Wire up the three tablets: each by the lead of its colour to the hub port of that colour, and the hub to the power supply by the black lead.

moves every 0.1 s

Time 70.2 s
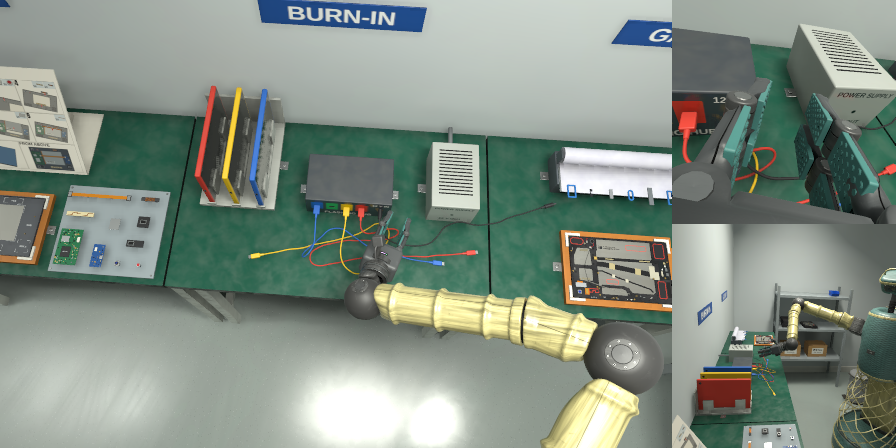C570 R534796357537540584591503459034e618721274

R511495492498518502500
R511495493499518502500
R510496493499519502500
R508497494498519502500
R508498494498518501500
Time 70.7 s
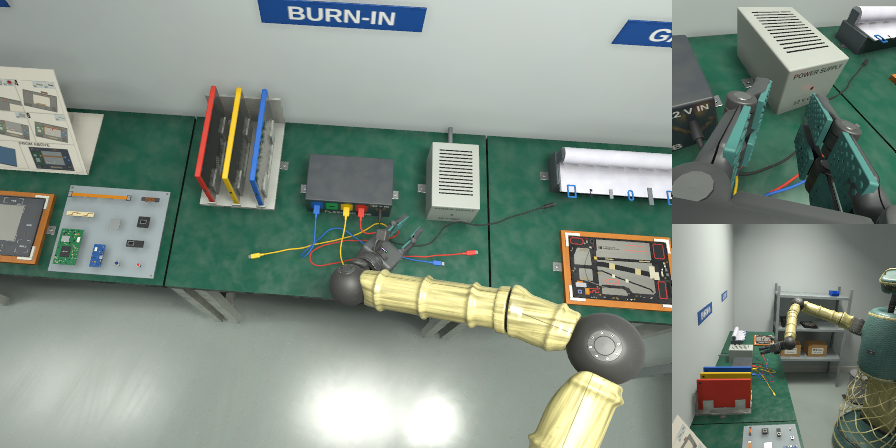C570 R540794353560544566572505431034e611721277

R508499494498518501500e481495508
R508499494498518502500e480488506
R507498494499518502500e480485505
R508499493499518502500e480486505
R509500494498518502500e481486504
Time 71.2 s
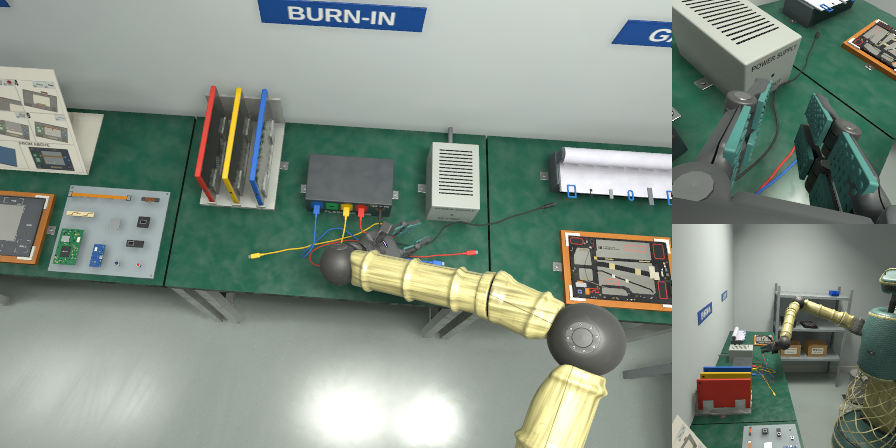C570 R544794350576548544548505413034e601716280

R510501494498518502500e482487503
R510502493498518502500e482489503
R510503493498518502500e485490502
R512504493498517502500e488491501
R514507492498517502500e489492501
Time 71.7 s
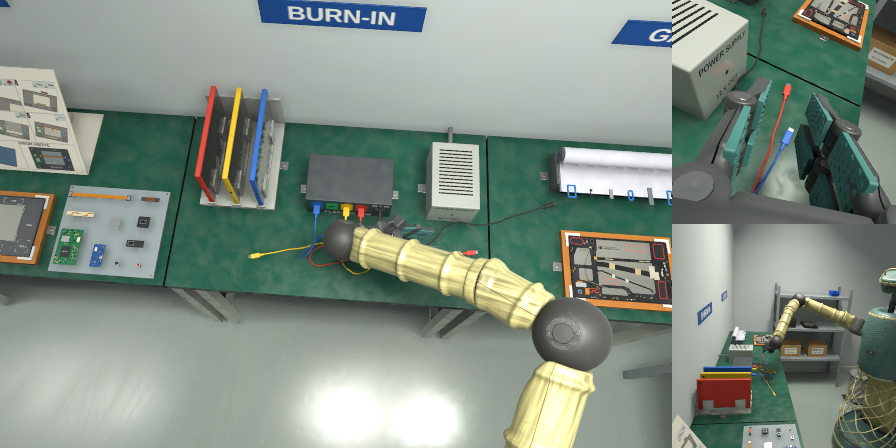C570 R551796347584552513514502401034e593709281

R516512492498518502500e490496502
R517517492499517502500e492498502
R515523494499512501500e487497503
R513526495499507501500e483494503
R509521497e482491502
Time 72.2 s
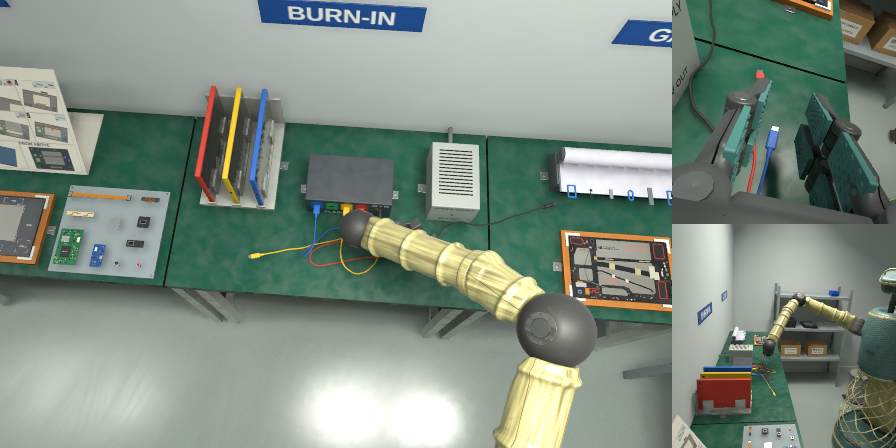C570 R560808344584554492491500400034e586707282

R506514498e484491501
R503507499e490494500
Re497498500
hold
hold
